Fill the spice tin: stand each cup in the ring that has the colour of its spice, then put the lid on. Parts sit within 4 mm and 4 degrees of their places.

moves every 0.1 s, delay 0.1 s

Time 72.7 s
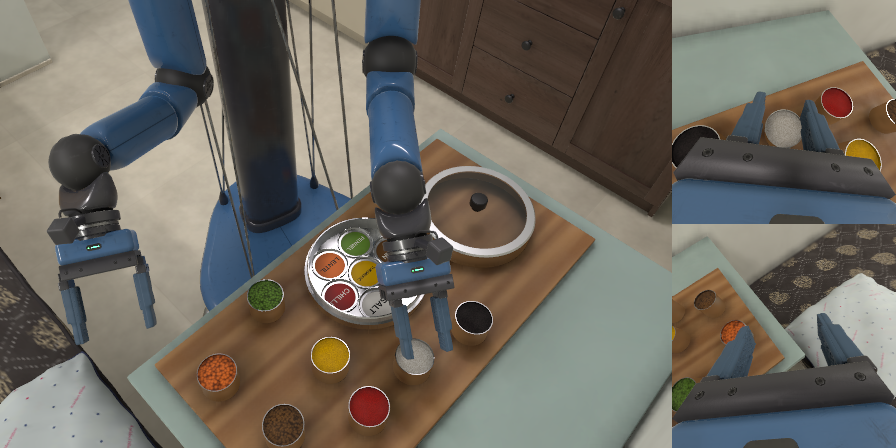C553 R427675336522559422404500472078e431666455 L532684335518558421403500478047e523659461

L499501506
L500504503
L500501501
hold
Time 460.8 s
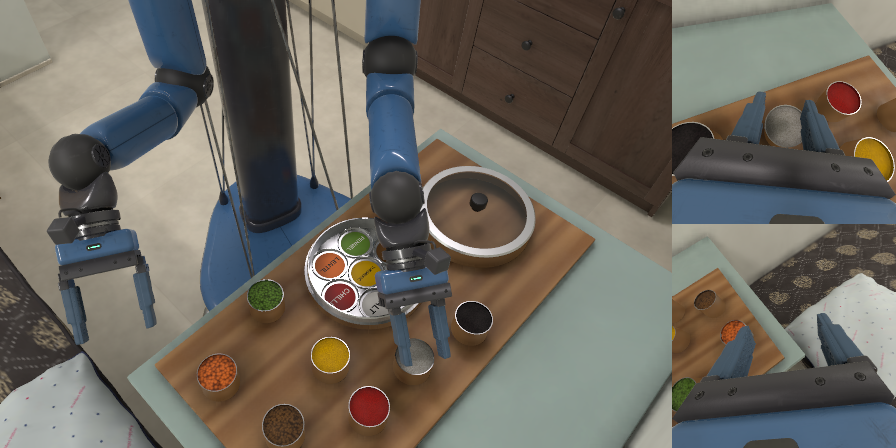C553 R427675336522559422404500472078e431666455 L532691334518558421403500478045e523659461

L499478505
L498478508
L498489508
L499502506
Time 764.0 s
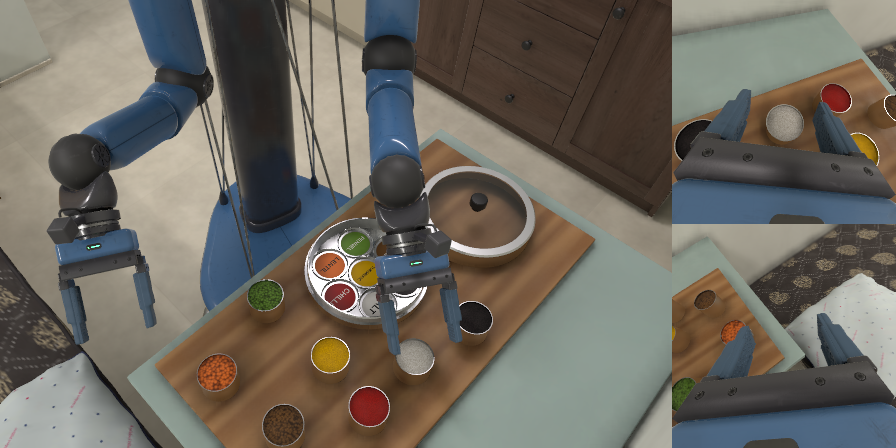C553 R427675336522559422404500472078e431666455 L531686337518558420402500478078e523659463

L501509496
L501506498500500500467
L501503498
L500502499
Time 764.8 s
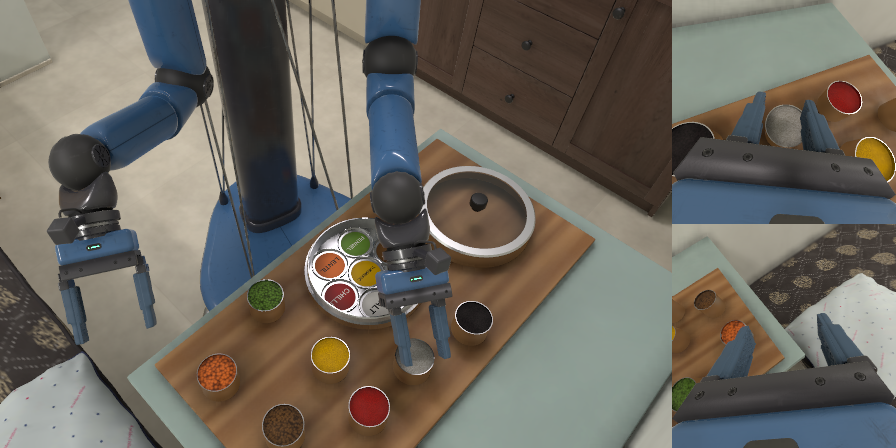C553 R427675336522559422404500472078e431666455 L532691334518558420402500478045e523659461

hold
L500492500
L500484501500500500533
L499478504
L498478507
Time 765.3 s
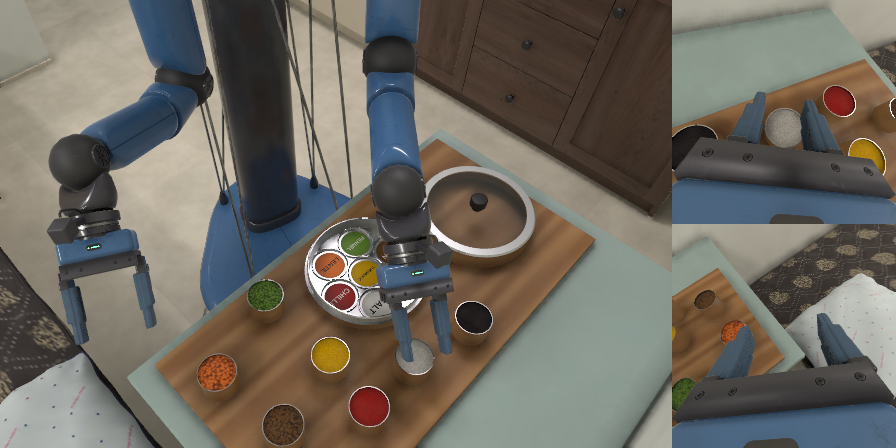C553 R427675336522559422404500472078e431666455 L532686335518558420402500478046e523659461

L498489508
L499501507
L500504503
hold
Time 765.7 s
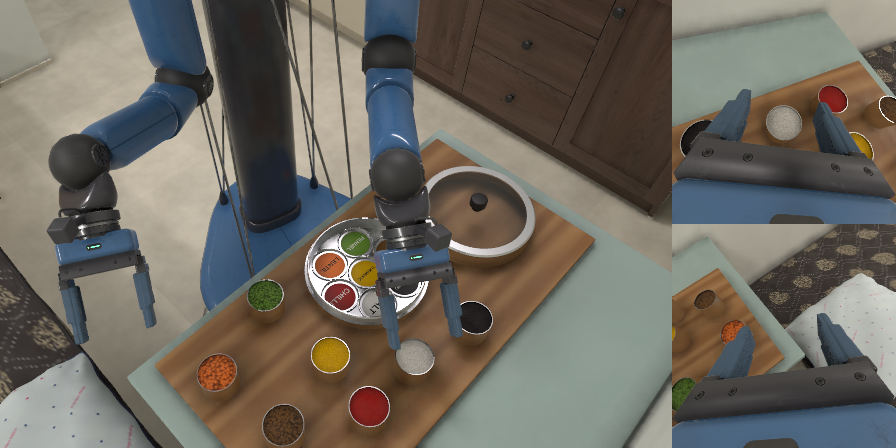C553 R427675336522559422404500472078e431666455 L531683338518558421402500478078e523660464

hold
hold
L500506498
L501513495
L502514494
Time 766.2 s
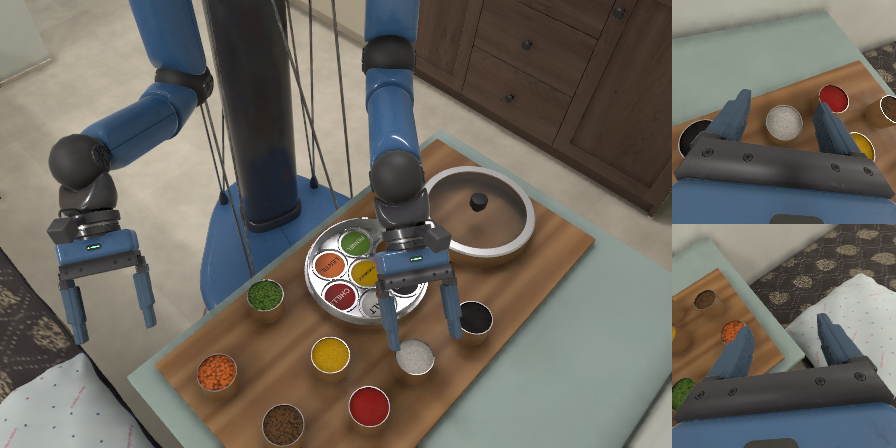C553 R427675336522559422404500472078e431666455 L531684337518558421402500478078e523660463

L501512494
L501509496
L500506498500500500467
L500503499
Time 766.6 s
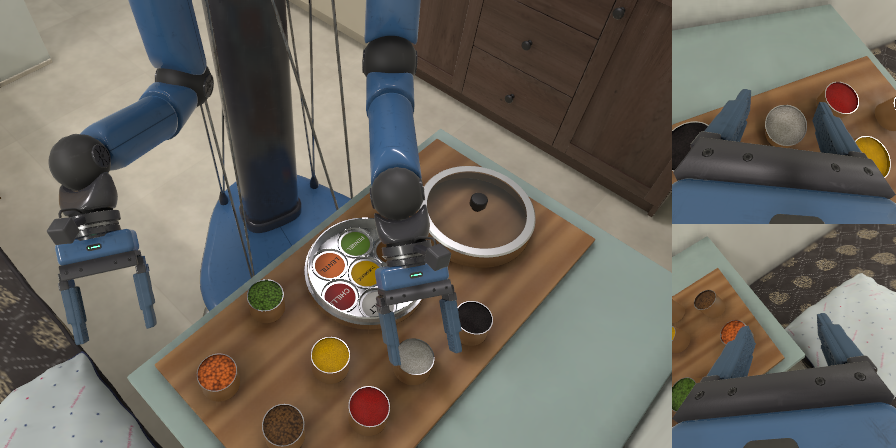C553 R427675336522559422404500472078e431666455 L532690335518558421402500478078e523659462

L500502499
hold
L500500500
hold
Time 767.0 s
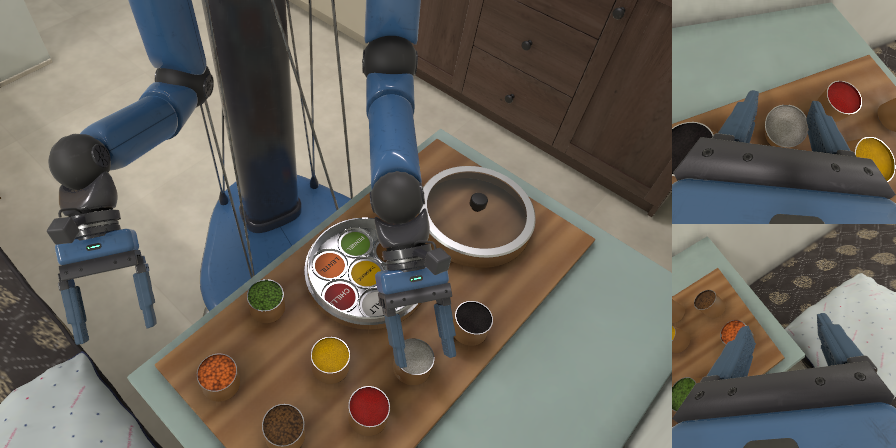C553 R427675336522559422404500472078e431666455 L532691334518558421402500478054e523659461

hold
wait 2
L500492500
L500484501500500500533
L499478505
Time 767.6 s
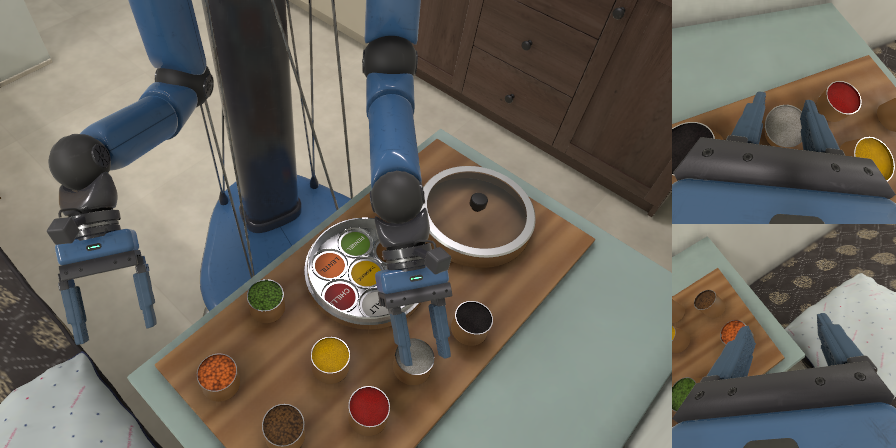C553 R427675336522559422404500472078e431666455 L532690334518558421402500478045e523659461

L498478508
L499489507
L499501506
L500505503
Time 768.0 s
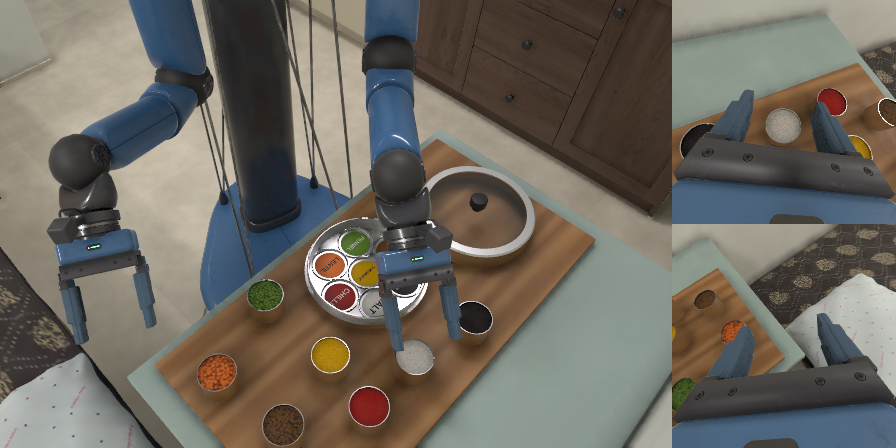C553 R427675336522559422404500472078e431666455 L531682337518558421402500478078e523659463

L500502501
hold
hold
L500506497
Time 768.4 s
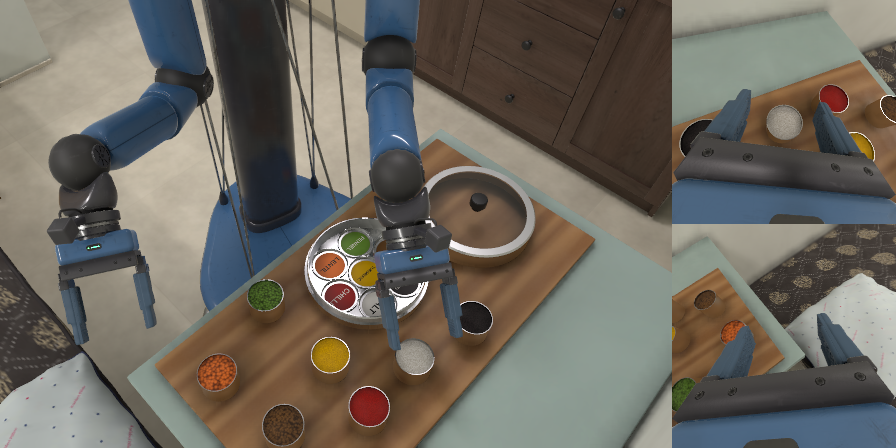C553 R427675336522559422404500472078e431666455 L531683338518558421402500478078e523660464

L501513494
L501514494
L501512495
L501509496
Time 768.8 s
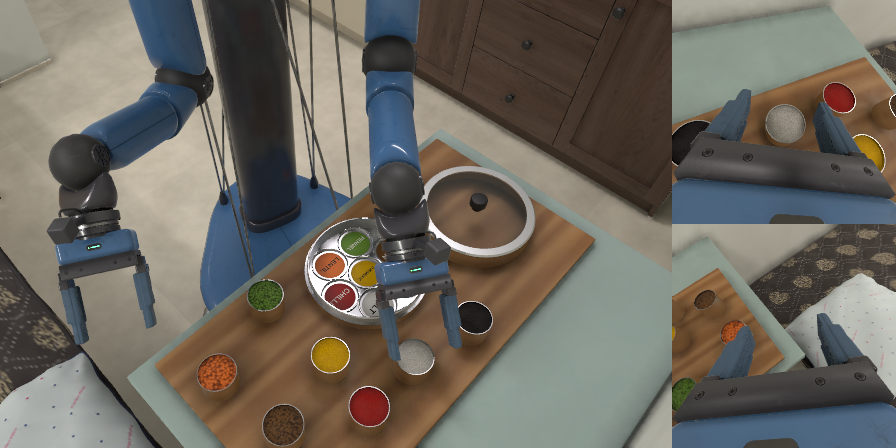C553 R427675336522559422404500472078e431666455 L531688336518558421402500478078e523659462

L501506497499500500467
L500503499
L500502500
hold
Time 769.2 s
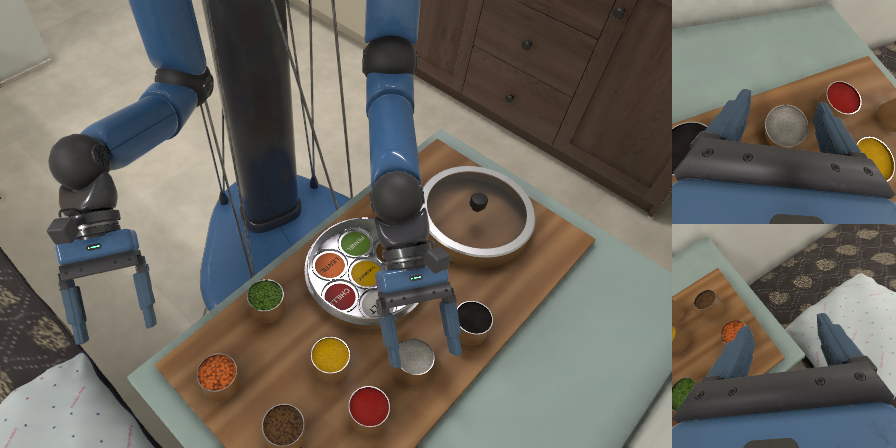C553 R427675336522559422404500472078e431666455 L532691335518557420402500478076e523659461

hold
hold
hold
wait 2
L500492500
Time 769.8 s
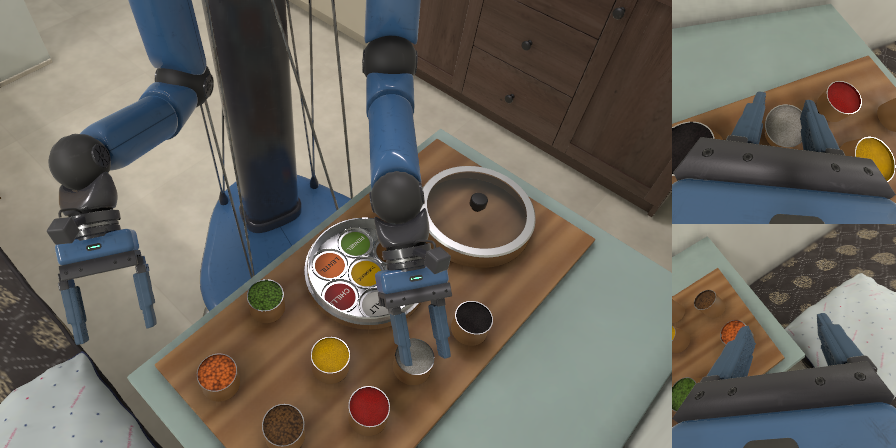C553 R427675336522559422404500472078e431666455 L532691335518557420402500478045e523659461

L499484501500500500533
L499479504
L499478507
L499489508
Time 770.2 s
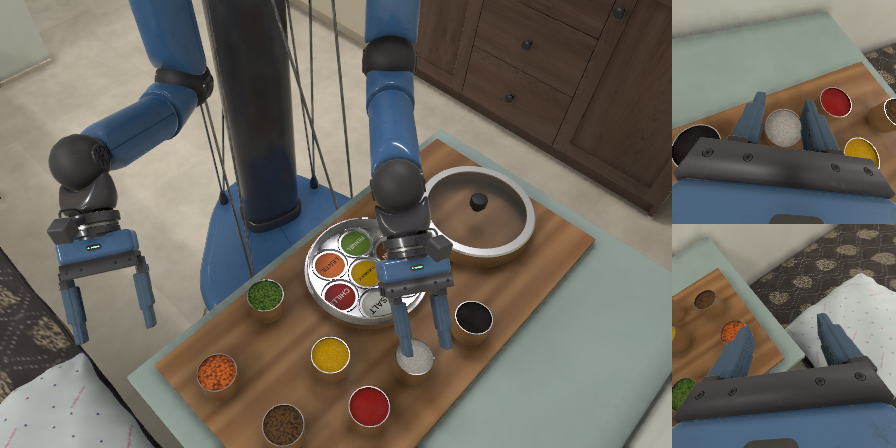C553 R427675336522559422404500472078e431666455 L532684336518557420402500478050e523659462

L498501506
L499504504
L500502501
hold
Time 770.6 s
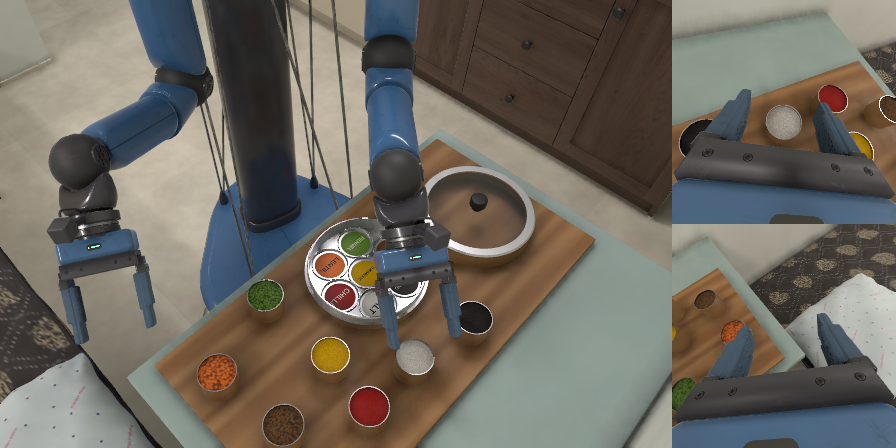C553 R427675336522559422404500472078e431666455 L531683338518557420402500478078e523660464

hold
L501506498
L502512495
L502514493
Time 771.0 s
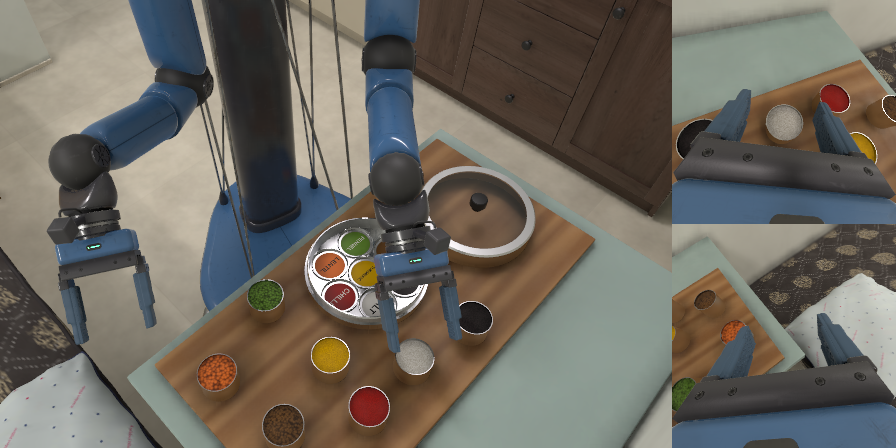C553 R427675336522559422404500472078e431666455 L531685337518557420402500478078e523660464

L501512494
L500509496
L500506497500500500467
L500503499
